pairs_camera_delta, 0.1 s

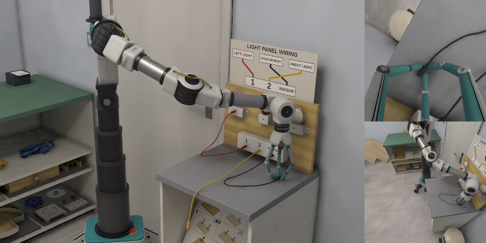R 387 223 2001, 0 94 35, -76 -22 60, 16, tips 0 -16 199, 12 7 198, -13 7 198. Base. Camera 927, 0 -94 -35

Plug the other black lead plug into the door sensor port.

position x=-1 y=+4 z=+2 rotation rx=-0.2 ry=-0.1 rz=+0.2 grip=-16 thumb thumb_x=+0 thumb_y=+11 thumb_z=-4 index index_x=-13 index_y=-7 index_z=-5 middle middle_x=+12 middle_y=-7 middle_z=-5 | base forward=+0 left=+0 turn_left=+0.0
